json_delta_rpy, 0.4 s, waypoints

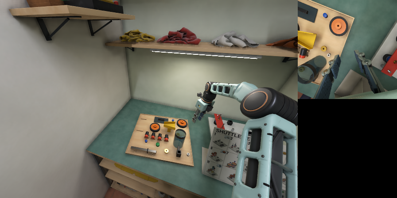R 681 23 177, 9 7 -99, 70 -72 1, 46. Base. Camera 3 164 756, 78 28 -56, 33 -94 0

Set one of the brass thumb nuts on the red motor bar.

{"arm": {"position": {"x": -51.1, "y": 93.4, "z": -16.8}, "rotation": {"roll": -4.0, "pitch": 5.1, "yaw": 15.0}}}
